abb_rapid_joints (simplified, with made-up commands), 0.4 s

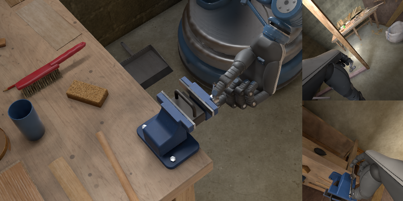R joints -1 17 8 91 -32 -85 -89, 506 -696 782, -6 -100 -7, 11 6 -99, 46, tips -3 23 174, 37 118 179, 9 62 105, -14 57 93, -30 55 85. L joints 4 -7 -46 124 -28 -102 33, 502 -93 944, 0 0 -100, -100 0 0, 136, tips 21 16 175, 30 -148 177, 6 -149 178, -18 -150 173, -40 -147 146. Torso joints 492. Camera 951 -1136 1654, -51 30 -81, 64 76 -12
T_ROB_R: MoveAbsJ [-1.1,17.2,7.8,91.2,-31.7,-85.0,-88.9], v10, fine, tool0;
T_ROB_R: g_MoveTo 45.8;
T_ROB_R: Set_thumb [-2.9,22.8,173.7];
T_ROB_R: Set_index [36.7,117.9,179.3];
T_ROB_R: Set_middle [8.7,62.0,105.4];
T_ROB_R: Set_ring [-13.8,56.7,93.5];
T_ROB_R: Set_little [-30.2,55.1,85.0];
T_ROB_L: MoveAbsJ [4.1,-6.7,-45.8,123.8,-28.0,-101.9,32.5], v10, fine, tool0;
T_ROB_L: g_MoveTo 136.3;
T_ROB_L: Set_thumb [21.3,15.5,175.3];
T_ROB_L: Set_index [29.9,-148.5,177.0];
T_ROB_L: Set_middle [5.7,-149.0,177.9];
T_ROB_L: Set_ring [-17.8,-150.0,172.6];
T_ROB_L: Set_little [-39.9,-147.0,145.9];
Set_torso [492.0];

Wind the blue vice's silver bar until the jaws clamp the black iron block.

T_ROB_R: MoveAbsJ [-4.2,16.6,9.4,93.7,-32.7,-77.8,-81.6], v40, fine, tool0;
T_ROB_R: g_MoveTo 91.4;
T_ROB_R: Set_thumb [31.5,-2.7,172.8];
T_ROB_R: Set_index [-1.3,154.1,166.4];
T_ROB_R: Set_middle [8.7,62.1,105.9];
T_ROB_R: Set_ring [-13.9,56.6,93.5];
T_ROB_R: Set_little [-29.9,55.1,85.1];
T_ROB_L: MoveAbsJ [4.1,-6.8,-45.8,123.8,-28.0,-102.0,32.5], v10, fine, tool0;
